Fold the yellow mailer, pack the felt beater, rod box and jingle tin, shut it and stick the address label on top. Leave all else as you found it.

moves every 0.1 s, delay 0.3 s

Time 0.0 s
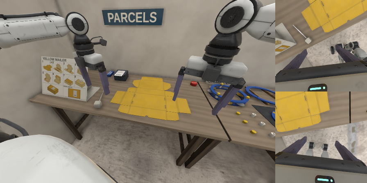C538 R555566314500600500584500446128e592511249 L450569346500600500585500447128e391511301 E532537

hold
E490504
E464513
E431526
E405535
E397538
E410533
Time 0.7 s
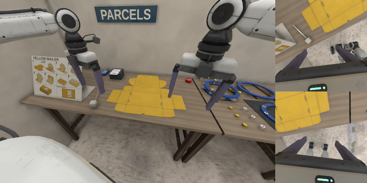C540 R544565320500600500591500458128e589510261 L436568339500600500591500458128e382510287 E525540

E441522
hold
hold
hold
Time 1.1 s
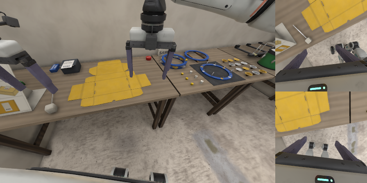C549 R505562331500600500600500496128e569507294 L398565307500600500600500496128e369507238 E502548

hold
hold
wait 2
B504500508
B512500523
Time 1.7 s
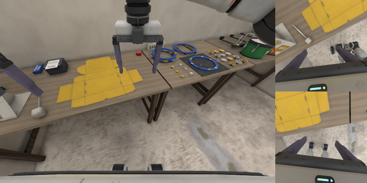C550 R501561331500600500600500500128e567506297 L395565303500600500600500500128e369507233 E500549

L499501500 B521501540
R498501501 B528501553
B533502562
L499500500 B534502566
L499500500 B533502563
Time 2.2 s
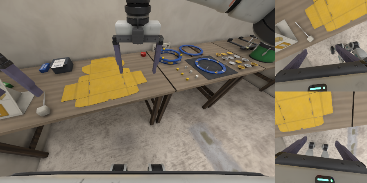C550 R501561332500600500600500500128e565507300 L395565303500600500600500500128e368507232 E500549

B529502556
B522501544
B514500529
R501499499 L501499499
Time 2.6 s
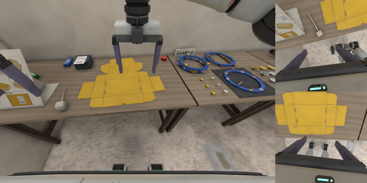C550 R501561331500600500600500500128e565506300 L395565303500600500600500500128e368507232 E500549

R502499500 L502499500
hold
hold
hold
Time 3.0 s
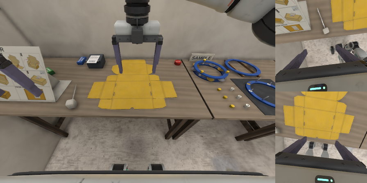C550 R501561331500600500600500500128e567506297 L395565303500600500600500500128e369507233 E500549

hold
hold
R506503505498507503500
R511506509495513506500
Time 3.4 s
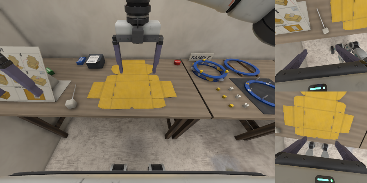C550 R501561332500600500600500500128e567506297 L395565303500600500600500500128e369507233 E500549

R514507511494515507500
R513506511495516507500
R513506511495516506500
R513506511494516506500
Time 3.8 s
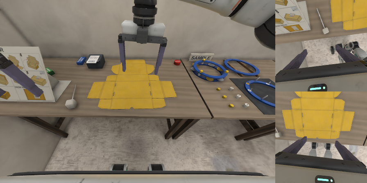C550 R504563334494600496599505487128e570509297 L395565303500600500600500500128e369507233 E500549

R513506512494516507500
R513506512495515507500
R513506511495515506500
R513505512495516506500e515506497
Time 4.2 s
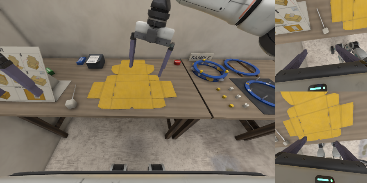C550 R510566339482598490592513462128e577513298 L395565303500600500600500500128e369507233 E500549

R513506512495516507500
R513506512494515507500
R513506512494515507500
R513505513495516506500
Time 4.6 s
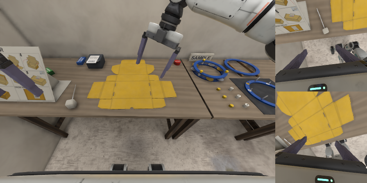C550 R517568345468594489576518438128e586518297 L395565303500600500600500500128e369507233 E500549

R513505513495516506500
R513505513495515507500
R513506513495515507500
R513506513494516506500
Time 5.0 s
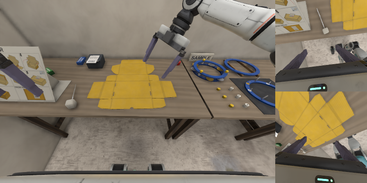C550 R523571351456589490557519420128e592523295 L395565303500600500600500500128e369507233 E500549

R513505513494516506500
R513505513495515507500e512506495
R514505514495515507500
R514505514495516506500
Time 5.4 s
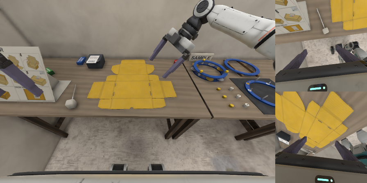C550 R528573356447584493537516409128e596526294 L395565303500600500600500500128e369507233 E500549

R514506514495516506500
R513505513495515507500
R514505514495516507500
R515506514495516506500
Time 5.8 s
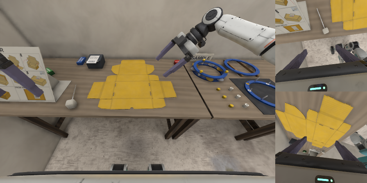C550 R534576362438578501513511402128e601530291 L395565303500600500600500500128e369507233 E500549

R515505514495515506500
R514505514494515507500
R514505515494516507500
R515506515495516507500
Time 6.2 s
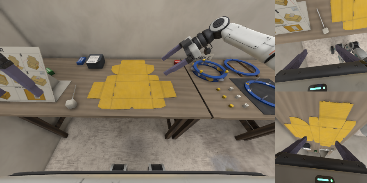C550 R540578368431572510489503401128e606534289 L395565303500600500600500500128e369507233 E500549

R515505515495516506500
R515506514495516506500e508502495
R515505514495516507500
R516505514495515507500
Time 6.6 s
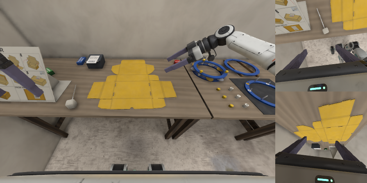C550 R547581375428565523463491408128e610538286 L395565303500600500600500500128e369507233 E500549

R516506515495515506500
R515505514495515506500
R509503508497509504500
hold
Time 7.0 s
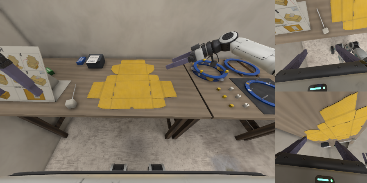C550 R554582380428561534446481418128e612539284 L395564303500600500600500500128e369507233 E500549

hold
hold
hold
hold
L500501500
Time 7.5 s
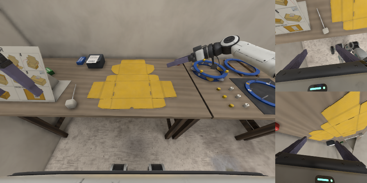C550 R557583383429559539438475426128e613540282 L395564303500600500600500500128e369506233 E500549

L500502501501499498500
L501505503502498496500
L501507504503497494500e496509495
L503509506504496492500e495512493
L505511508505495490500e493520493
L508514510505495488500e492526493
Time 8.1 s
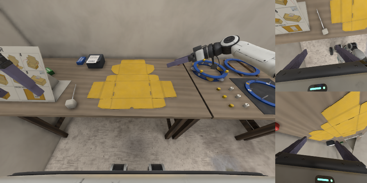C550 R557583383429559539438475425128e614540282 L396567304506600503600494503128e368510232 E500549

L512515513506495487500e493528496
L517515516507495485500e494532498
L523515520507496483500e495536501
L530515524507497482500e497539506
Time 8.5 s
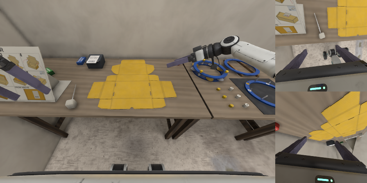C550 R557584383429559539438475425128e613540282 L399573308522597512597476509128e365520229 E500549

L537513527507498481500e499542512
L545510529507499481500e502542515
L552507530506500481500e506540523
L554507527502501482500e510538529
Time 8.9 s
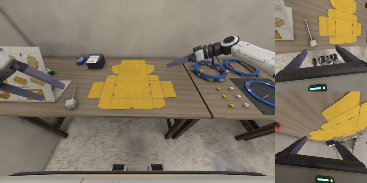C550 R557584383429559539438475425128e613541282 L412579318547585522586450510128e363538232 E500549

L553507523497502484500e513531534
L553510518493503488500e516524538
L554512514491504492500e519517541
L556511511491506496500e523512544
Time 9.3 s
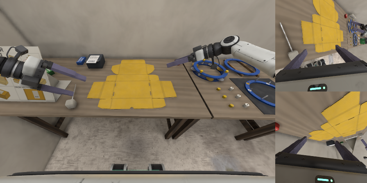C550 R557583383429559539438475425128e613540282 L433582329566571525572431507128e366551240 E500549

L557509508491507499500e526506546
L558508505492508502500e529498547
L556506503493509506500e532490547
L552506501494509509500e534483545
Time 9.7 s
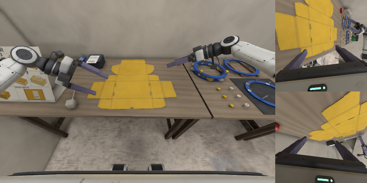C550 R557584383429559539438475425128e614540282 L460587335575566507565425512128e378560265 E500549

L546506499496508512500e535478541
L539506499498507514500e535473536
L531505500500506516500e535468531
L523505502502505518500e534467525
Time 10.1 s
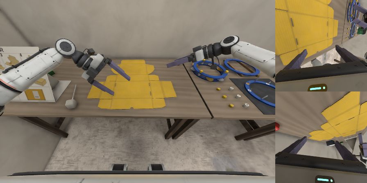C550 R557584383429559539438475425128e613540282 L484590335565575491576436509128e393553284 E500549

L516504505504503518500e534465521
Re500498500 L510502508505501518500e532464515
L505499510506500517500e530465511
L500498512507500516500e529468508
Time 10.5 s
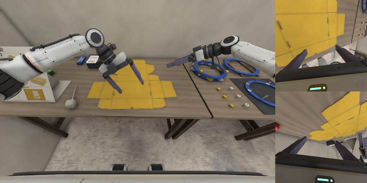C550 R557584383429559539438475425128e613540282 L494592336545588487589455503128e405542294 E500549

L497496513507499515500e525471504
L495494513507498514500e523475502
L494493512507498512500e520476500
L495493511506499510500e517481499
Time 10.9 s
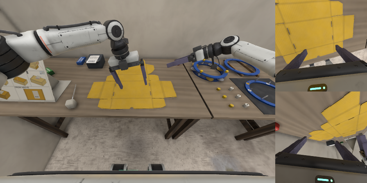C550 R557584383429559539438475425128e613540282 L495591341518598497598482499128e421524300 E500549

L495494510505499507500e512486499
L496495507504499505500e508490499
L498497504503499503500e505494499
hold
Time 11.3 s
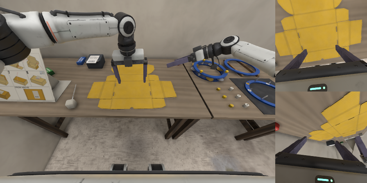C550 R557584383429559539438475425128e613540282 L493588346503600506600497501128e429516300 E500549

L500500500
hold
hold
R499501500496503505500 L499514507
R498502500493506510500 L497529514501500500500
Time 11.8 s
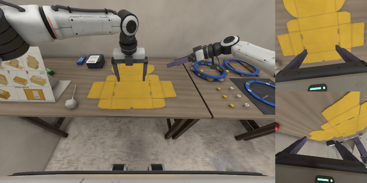C550 R557584383429559539438475425128e613540282 L492587347500600509600500502128e430514299 E500549

R497503500491507511500 L497539518
R498502500491507512500 L497541519502500500500
R497500500491507512500 L496538517e507520504
R497502500491507512500e501513497 L497531514e508515503
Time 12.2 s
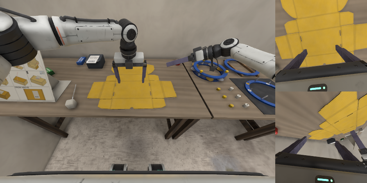C550 R556584383425554539437461433128e614542282 L491598353500600510600500502128e432521301 E500549

R498501500491507512500 L499522508501501500500
R499502500491507512500 L500516503
R498501500491507512500e501514495 L500512500
R497502500491507512500 L500509498
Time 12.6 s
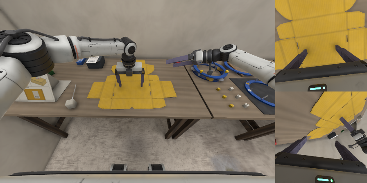C550 R555585383421545541439441447128e614547281 L490612358500599511600500501128e435528303 E500549

R498502500491507513500 L504507488
R498502501491507513500 L507507476
R498502501491507512500e501515494 L510508468499500500500
R499501501491507512500 L510508467
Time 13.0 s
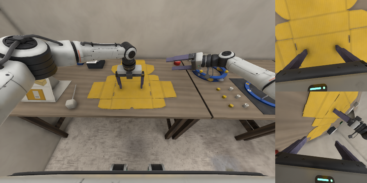C550 R554585383417535544447424462128e614552279 L491614358500599513600500501128e434529303 E500549

R499502501491507512500 L510508466
R499502501491507512500 L510508466
R498502501491507512500 L510508466e500494499
R499502501491507512500 L510508465e503495500
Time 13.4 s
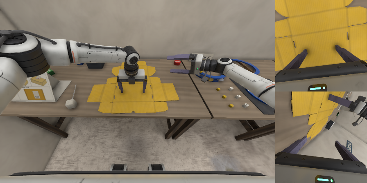C550 R553586384417526549460411479128e615558277 L494614346500599514600500501128e431526302 E500549

R500502501491507512500 L510508466
R499502501492507512500e502512491 L510508466
R499503501492507512500 L509508466
R500502501492506510500 L509507467
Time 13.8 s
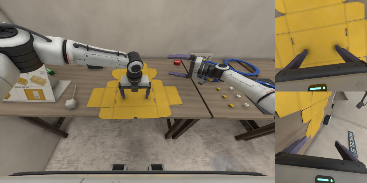C550 R553587384418518555476403496128e616561274 L499614334500599514600500501128e431523302 E500549

R500500501495504506500 L505507478
L502507489
hold
hold
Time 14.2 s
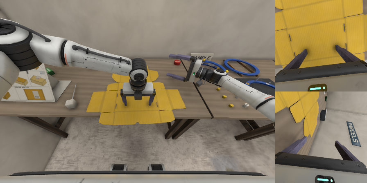C550 R553587384421512560490401507128e617565271 L502614324500599514600500501128e432522302 E500549

R496508506500499500500 L499496492496498500500
R492516511500498500500 L498487486494497500500
R491518511500498500500e478514514 L497486477495498500500e494489497
R493514509500498500500e479514511 L495494464495499500500e493490497
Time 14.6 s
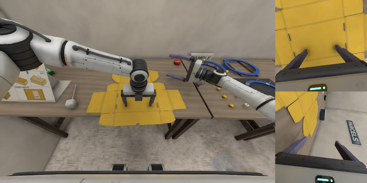C550 R552589385421512560490401508128e616565272 L502614321499599511600500502128e432522302 E500549

R496510505 L494499458496499500500
L494501459496500500500
L495500463496500500500
L496501470497500500500
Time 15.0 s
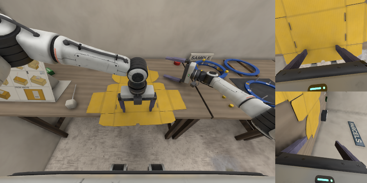C550 R549595389419512557490401507128e608570277 L500610307500600504600500504128e429518300 E500549

L498508483498500500500
L499514495
L500514500
L500511500
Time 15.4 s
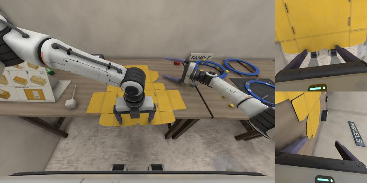C550 R549595389419512557490401507128e608570277 L498612295500600500600500504128e428519300 E500549

L500508500
R498500501 L500507500
R488501502500498500500
R475501504500495500500
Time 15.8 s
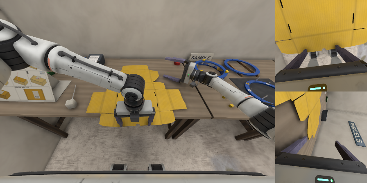C550 R549595389419512558490401507128e608570277 L498616295500600500600500504128e428521301 E500549

R468501504500493500500
R466500504500493499500
R465500504500493500500 L500503500
R465500504500494500500
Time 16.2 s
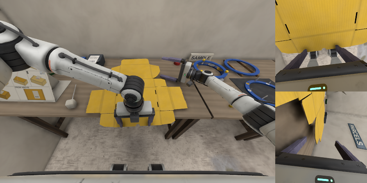C550 R540595390415512552490401507128e601570282 L498617295501600500600499504128e428522301 E500549

R468501503500494500500 L500502500
R474500502500495500500 L500500500
R485500501 L500499500
L500497500e503496500
